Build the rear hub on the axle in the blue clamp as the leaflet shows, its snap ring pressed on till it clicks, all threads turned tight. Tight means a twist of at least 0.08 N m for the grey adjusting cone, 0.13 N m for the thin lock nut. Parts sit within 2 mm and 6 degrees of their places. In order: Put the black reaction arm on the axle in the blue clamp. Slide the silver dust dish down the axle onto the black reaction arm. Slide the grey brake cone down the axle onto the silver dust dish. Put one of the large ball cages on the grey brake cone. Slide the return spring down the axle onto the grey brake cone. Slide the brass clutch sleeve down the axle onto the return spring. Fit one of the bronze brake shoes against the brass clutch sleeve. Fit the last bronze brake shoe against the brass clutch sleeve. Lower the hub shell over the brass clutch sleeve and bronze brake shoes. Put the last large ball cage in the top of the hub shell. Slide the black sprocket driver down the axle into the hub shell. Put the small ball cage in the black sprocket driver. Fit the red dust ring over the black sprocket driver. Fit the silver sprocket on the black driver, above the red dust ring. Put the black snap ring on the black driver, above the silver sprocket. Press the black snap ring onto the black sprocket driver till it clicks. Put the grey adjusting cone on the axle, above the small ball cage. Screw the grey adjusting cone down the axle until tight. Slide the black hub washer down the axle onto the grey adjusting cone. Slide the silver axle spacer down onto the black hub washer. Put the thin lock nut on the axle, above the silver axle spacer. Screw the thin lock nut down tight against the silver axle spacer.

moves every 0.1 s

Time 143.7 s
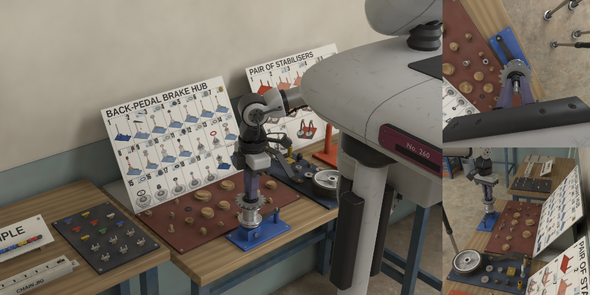C528 R521705579499600500539500408016e609625582

hold
hold
R500500500500496500500
R500500500500478500500
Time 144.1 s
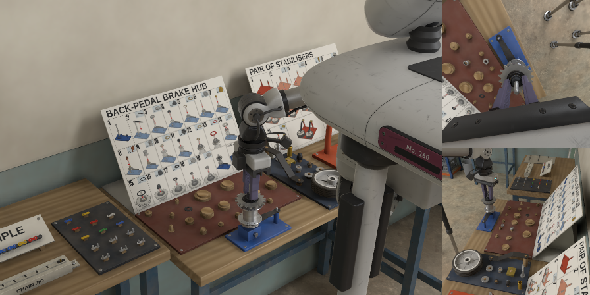C528 R521705579499600500540500409024e609626582

R500500500500457500500
R500500500500446500500
R500500500500444500500
R500500500500444500500
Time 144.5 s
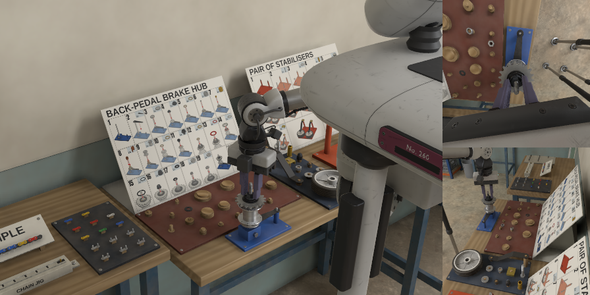C528 R521705579499600499584500446024e610630583

R500500500500444500500
R500500500500444500500e502514503
R500500500500443500500
R500500500500443501500
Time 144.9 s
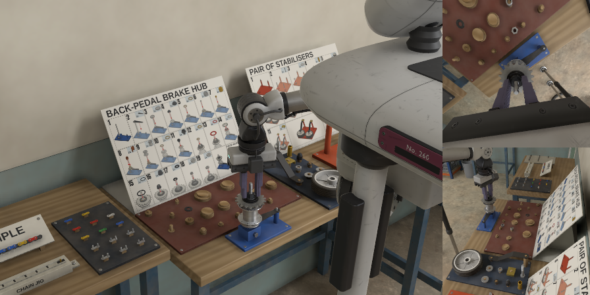C528 R521705579500600499597500523024e610635584

R500500499500444501500
R500501499500444500500
R500501500500444500500
R499500501500444500500
